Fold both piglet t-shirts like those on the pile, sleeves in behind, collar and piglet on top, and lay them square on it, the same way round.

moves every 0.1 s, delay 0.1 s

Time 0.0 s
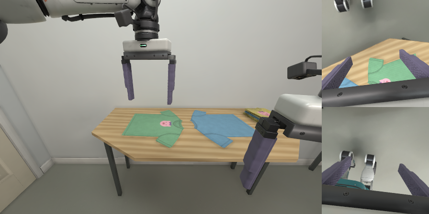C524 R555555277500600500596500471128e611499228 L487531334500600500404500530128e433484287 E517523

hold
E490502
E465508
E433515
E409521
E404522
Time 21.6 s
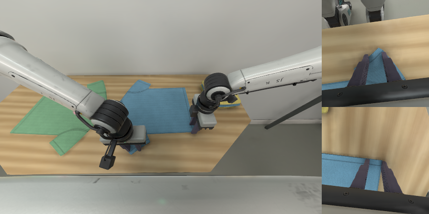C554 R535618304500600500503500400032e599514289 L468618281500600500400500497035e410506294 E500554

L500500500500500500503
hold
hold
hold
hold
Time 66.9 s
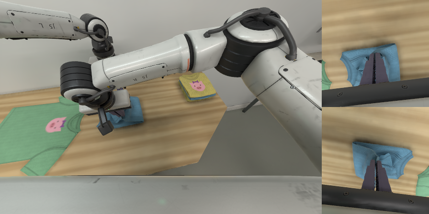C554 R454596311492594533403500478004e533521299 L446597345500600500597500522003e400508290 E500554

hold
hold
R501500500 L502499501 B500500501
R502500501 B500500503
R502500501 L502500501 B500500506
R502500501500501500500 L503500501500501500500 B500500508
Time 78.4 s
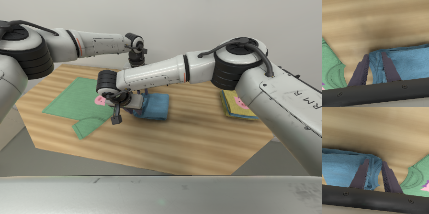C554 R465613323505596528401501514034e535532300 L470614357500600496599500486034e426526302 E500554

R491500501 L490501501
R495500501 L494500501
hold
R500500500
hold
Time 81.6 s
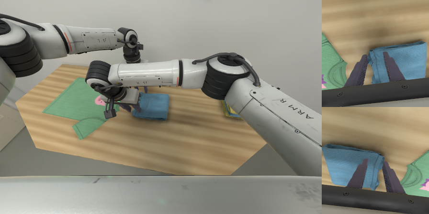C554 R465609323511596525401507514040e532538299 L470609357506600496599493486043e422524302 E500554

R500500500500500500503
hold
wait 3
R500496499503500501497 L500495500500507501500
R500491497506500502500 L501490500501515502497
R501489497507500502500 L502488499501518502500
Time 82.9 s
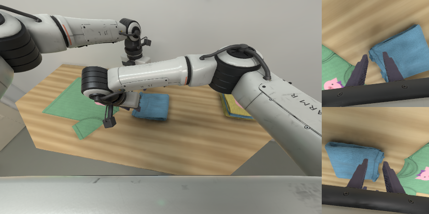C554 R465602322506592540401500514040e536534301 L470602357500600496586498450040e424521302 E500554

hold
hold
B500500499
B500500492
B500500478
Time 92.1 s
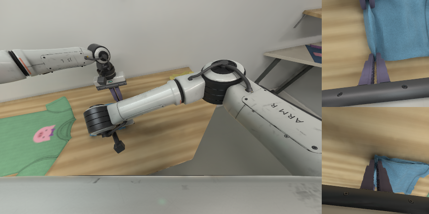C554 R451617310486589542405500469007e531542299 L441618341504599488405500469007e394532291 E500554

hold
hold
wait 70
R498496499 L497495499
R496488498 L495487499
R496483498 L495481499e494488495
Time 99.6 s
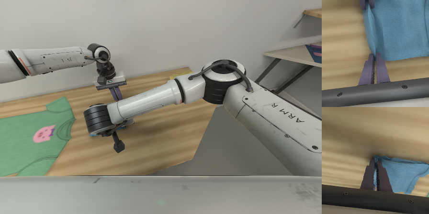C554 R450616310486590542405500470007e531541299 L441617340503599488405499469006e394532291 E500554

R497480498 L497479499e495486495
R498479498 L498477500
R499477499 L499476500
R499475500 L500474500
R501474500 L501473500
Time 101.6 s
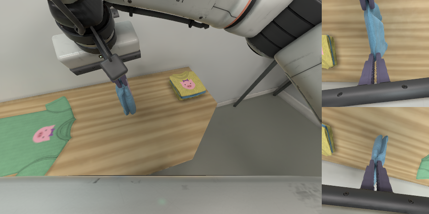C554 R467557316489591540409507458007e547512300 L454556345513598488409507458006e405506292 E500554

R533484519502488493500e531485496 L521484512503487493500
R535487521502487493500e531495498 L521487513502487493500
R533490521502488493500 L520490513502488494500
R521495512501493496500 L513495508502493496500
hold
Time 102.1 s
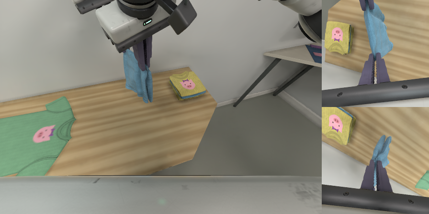C554 R483549325490591541422518440007e564506299 L464549351526597496422518440006e409504292 E500554

R500500500500500499500 L499500500
hold
hold
R500500500
hold
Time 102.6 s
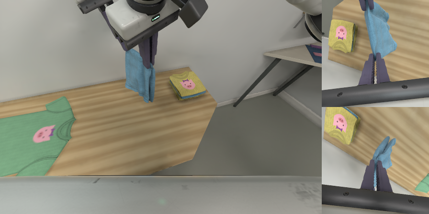C554 R487548327491591541425521437007e565507299 L466548352528596499425521438006e408504292 E500554

hold
hold
hold
hold
hold
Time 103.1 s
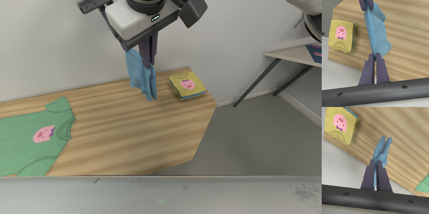C554 R487548327491591541425521438007e565506299 L466548352528596498425521438006e408504292 E500554

hold
hold
hold
hold
hold
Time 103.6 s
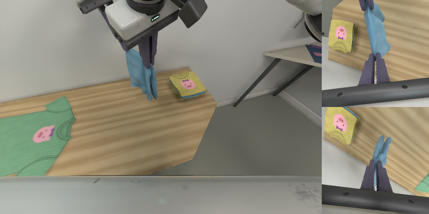C554 R487548327491591541425521438007e565506299 L466548352528596498425521438006e408504292 E500554

hold
hold
hold
hold
hold
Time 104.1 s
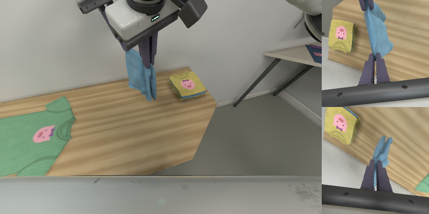C554 R487548327491591541425521438007e565506299 L466548352528596498425521438006e408504292 E500554

hold
hold
hold
hold
hold
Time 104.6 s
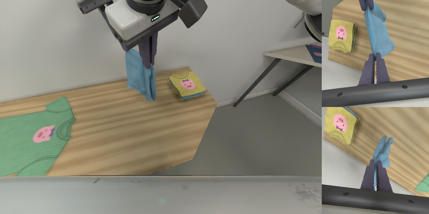C554 R487548327491591541425521438007e565506299 L466548352528596498425521438006e408504292 E500554

hold
hold
hold
hold
hold
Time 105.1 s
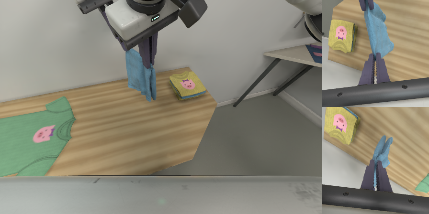C554 R487548327491591541425521438007e565506299 L466548352528596498425521438006e408504292 E500554

hold
hold
hold
hold
hold
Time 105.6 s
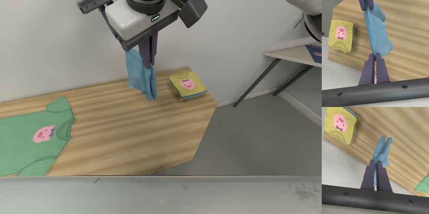C554 R487548327491591541425521438007e565506299 L466548352528596498425521438006e408504292 E500554

hold
R516499514503493498500 L510498508502493498500
R532498528505486495500 L520497517504487495500
R538498534505484494500 L526497520505485494500
R536498533505485494500 L524499520505484494490
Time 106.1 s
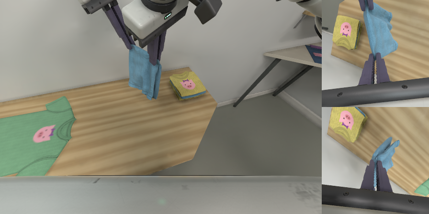C554 R494548333490590543432526431007e572508298 L470547356531595504432525431006e409504293 E500554

R533498534505485494500 L522499520506484494500
R533499534505485494500 L523499520506485494500
R532499535505484494500 L523499520505485494500
R531499536506484494500 L523499520505484494500
R530500537506485495500 L523500521506484495500e511495501
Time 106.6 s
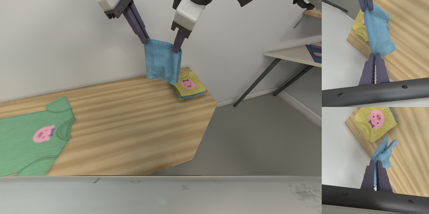C554 R512547352486587548458539418006e588513295 L483547367537590523458539418005e413504294 E500554

R530501538507485497500 L523501522507485497500e516493502
R529501541507485498500 L525501523507485497500
R529502542507485497500 L525502524507485497500
R527503541507485497500 L523503523507485498500
R524503540508485497500 L522503522507485498500
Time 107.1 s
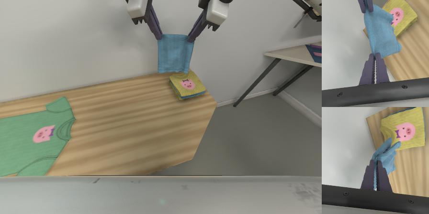C554 R527547372478582552482549415006e596519292 L495547378534584542483549415005e423502296 E500554

R520503536508485497500 L519503519507485497500
R516503532507485497500 L516504517507485497500
R512505528506487498500 L513504514507487498500
R510505525505490500500 L511504512505490500500
R508506522505492500500 L510505511504491500500
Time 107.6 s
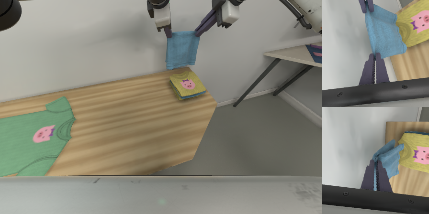C554 R538549392466577554508559420006e594524294 L506550388523577560508560420005e437501297 E500554

R507506520505492500500 L508507510504491500500
R504507517505491500500 L506507508504491500500
R503507514504492500500 L505507506504492500500
R501505508503495499500 L503505503503495500500
hold
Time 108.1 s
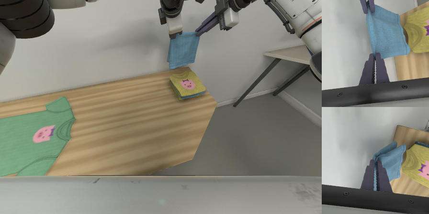C554 R542554403456572553521566428006e587527297 L511553394511571569522566428005e448503297 E500554

R500499500
hold
hold
hold
hold
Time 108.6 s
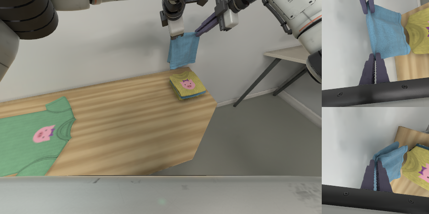C554 R542554404456572554523567429006e587527297 L512554394510570570523567429005e449503297 E500554

hold
hold
hold
hold
hold
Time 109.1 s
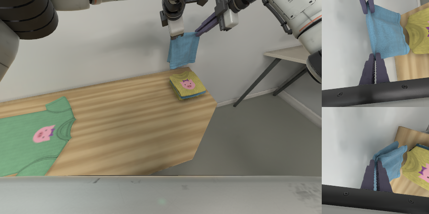C554 R542554404456572554523567429006e587527297 L511554394510570570523567429005e449503297 E500554

hold
hold
hold
hold
hold
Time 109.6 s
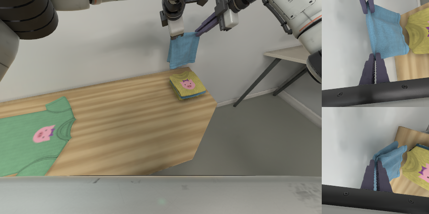C554 R542554404456572554523567429006e587527297 L511554394510570570523567429005e449503297 E500554

hold
hold
hold
hold
R500509500 L500509500
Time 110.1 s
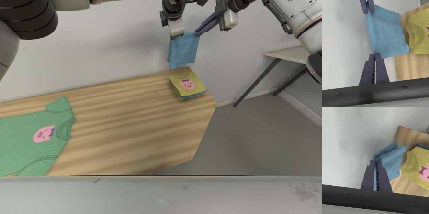C554 R542554404456572554523567429006e587527297 L511554394510570570523567429005e449503297 E500554

R501517499 L500518499
R501520498 L500520498
R501518496 L501517497
R501516495 L501515495
R502514495 L502513494
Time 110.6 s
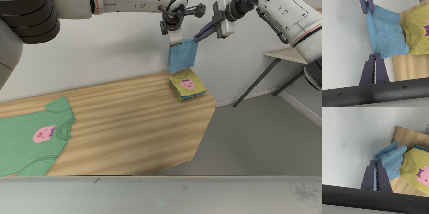C554 R542561403456572554523567429006e590531296 L512561394510570570523567429005e448505298 E500554

R503511493 L502511492
R504508489 L503509490
R505506485 L504506486
R505506482 L505505482e500490496
R506506481 L506505481
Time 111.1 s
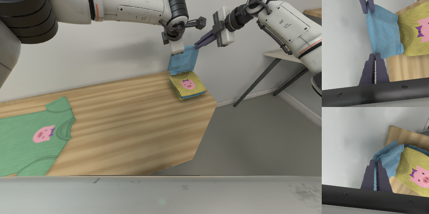C554 R544567399456572554523567429006e597536292 L513567389510570570523567430005e447505298 E500554

R506507481 L506507481
R506508482 L506509481499499500500
R506509482 L505510482
R506511482 L506511482
R506513482 L506512482
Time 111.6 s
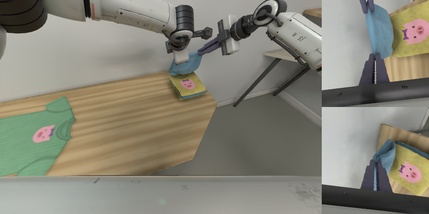C554 R547571388456572554523567429006e608539285 L517571378510571570523567429005e447501296 E500554

R506514482 L505513482
R505514482 L506514482
R505515482 L506515481
R506516482 L506516481
R506517481 L506517482
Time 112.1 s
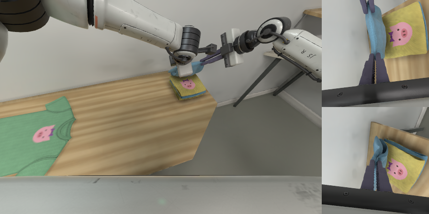C554 R550579378456572554523567430006e616542276 L520579368510571570523567429005e449501295 E500554

R506517481 L506518482
R506518482 L505518482
R506518484 L505518483
R505517485 L505517485500500500500e502513505
R504516486 L504515486e501513505
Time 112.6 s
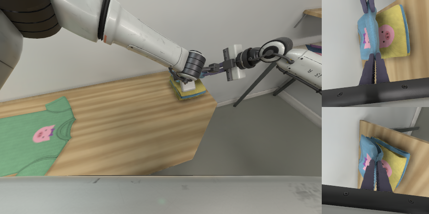C554 R554588368456572554523567430006e622545267 L523588358510571570523567429005e453503296 E500554

R504515488 L503514488e503510503
R504513489 L504513489e503511503
R502508493 L502508493e500509503
hold
hold
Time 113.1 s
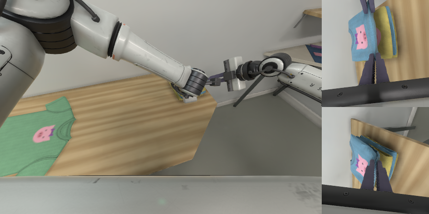C554 R556596362456572554523567429006e625546261 L525596352510571570523567429005e454509298 E500554

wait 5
L500500500
hold
R501502498 L500502498
R501506494501500500500 L501506494501500500500
R501509491 L501510491502500500500
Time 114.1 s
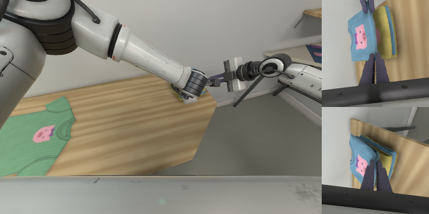C554 R556596361456572554523567429006e625546261 L525596352510571570523567429005e454510298 E500554

R502509491501500501500 L502509491e504507501
R501507493502500501500 L502507493501500501500e502509502
R501506495 L501505495501500501500e500511503
R501503497501500500507 L500503497501500500510e498509503
L499501499501500500509
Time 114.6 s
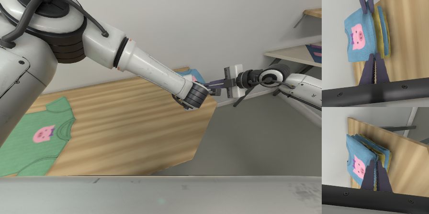C554 R556600357455570556522569431006e627546257 L526600348509569572522569431005e456514299 E500554

R500501500
hold
hold
hold
R500499500500500500508 L501500500500500500508
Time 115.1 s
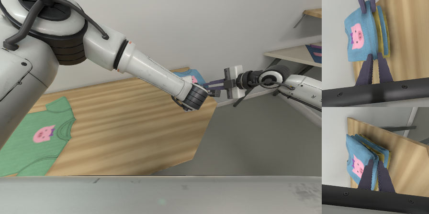C554 R556601357455570556522569431013e627546257 L525601347509568572522570432014e455515299 E500554

hold
L500500500
hold
hold
hold
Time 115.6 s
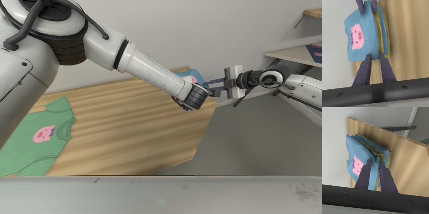C554 R556601357455570556522569431021e627546257 L526601347509568572522570432022e455515299 E500554

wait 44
R500500500500500500507 L500500500500500500507
L500499500
R500499500500500500514 L500499500500500500514
R500498499 L500498499
hold
R500499500
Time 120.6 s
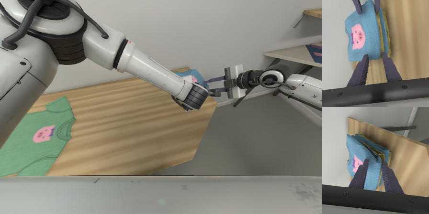C554 R556600357455570556522569431035e627546256 L526600347509568572522570432036e455515299 E500554

hold
hold
R502500495 L502499496
R503499491499500500503 L503499491
R503498489 L504498489499500500500
R503497490 L503497490499500499503
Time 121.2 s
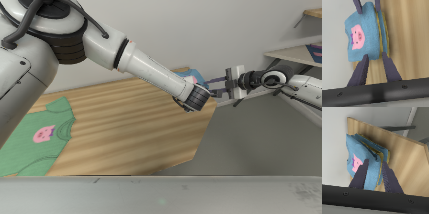C554 R557600356455570556522569431035e628545255 L526600346509568572522570432036e456514299 E500554

R503497490 L503497490
R503496491499500499500 L503496491499500500500
R503494491496500499500 L503494491496500499500
R503491492494500498500 L503492491494500498500
R503488491493500498500 L502489491493500498500
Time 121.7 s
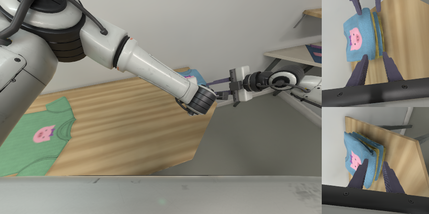C554 R559598350456572554522567429038e630543251 L528597340510571570523567429039e456513298 E500554

R502485491493499498500 L503485491493500498500
R502482492493499498500 L503481492493500498500
R502480493493500497500 L503480493493500498500
R503477493492500497500 L502478493493500498500
R502477493493500498500 L502477493493500498500
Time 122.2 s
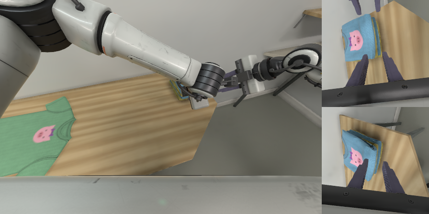C554 R560589345459580544526556421038e629540253 L530589335513579560525556421039e451508298 E500554

R501485496496500499500 L501486496
L500496499498500499500
R500501500
L500500500500500500500
R500500500 L500498501
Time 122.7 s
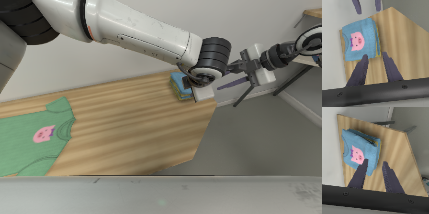C554 R561582343461584538527550418038e628539256 L530582333515583554527550417039e447506298 E500554

R502497499498502499500 L496490509498501499500
R503495498496503497500 L492482518494502497500
R502494498495504497500e496493510 L489478522493502496500
R502494498495504497500 L488479520493502497500
R503494497495504497500 L488480518493503497500
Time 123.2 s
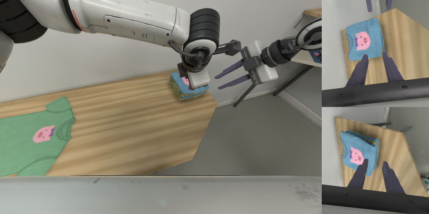C554 R562580342465587535525545414038e628537258 L527576340519585548526543414039e441505298 E500554

R502495497495504497497 L487482517493503497497
R501496498495504497500 L485485515493502497500
R501496498494503497500 L485487512493502497500
R501496498494503497500 L485489509494502496500
R501497498495504496500 L485491507494502496500
